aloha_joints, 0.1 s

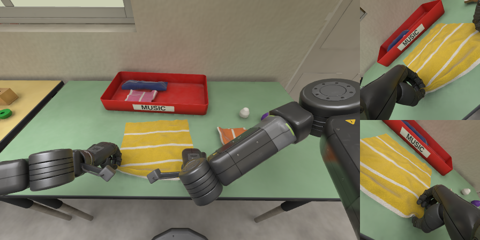R joints 99 18 -114 132 42 -91 122, 361 -26 15, 2 0 -100, 100 0 2, 33, tips 15 23 124, 21 70 125, 4 71 125, -12 71 122, -27 73 109. L joints 89 74 -102 143 38 -65 71, 369 226 34, 0 0 -100, -98 18 0, 0, tips 16 -43 122, 22 -56 125, 4 -54 124, -12 -52 122, -27 -53 109. Torso joints 209. Base. Head 0 40. Camera 139 1 515, 68 0 -73, 0 -100 0
[1.562, 1.296, -1.777, 2.498, 0.665, -1.128, 1.244, 0.00, 0.016, -0.043, 0.122, 0.022, -0.056, 0.125, 0.004, -0.054, 0.124, -0.012, -0.052, 0.122, -0.027, -0.053, 0.109, 1.733, 0.310, -1.988, 2.312, 0.729, -1.584, 2.132, 0.34, 0.015, 0.023, 0.124, 0.021, 0.070, 0.125, 0.004, 0.071, 0.125, -0.012, 0.071, 0.122, -0.027, 0.073, 0.109, 0.209, 0.000, 0.000, 0.000, 0.001, 0.698]

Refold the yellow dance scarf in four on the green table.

[1.563, 1.297, -1.776, 2.499, 0.667, -1.128, 1.243, 0.00, 0.017, -0.051, 0.119, 0.021, -0.050, 0.123, 0.004, -0.054, 0.123, -0.012, -0.052, 0.122, -0.027, -0.054, 0.109, 1.727, 0.307, -1.996, 2.312, 0.718, -1.589, 2.139, 0.34, 0.015, 0.024, 0.124, 0.021, 0.070, 0.125, 0.004, 0.070, 0.125, -0.012, 0.071, 0.122, -0.027, 0.073, 0.109, 0.209, 0.000, 0.000, 0.000, 0.002, 0.698]
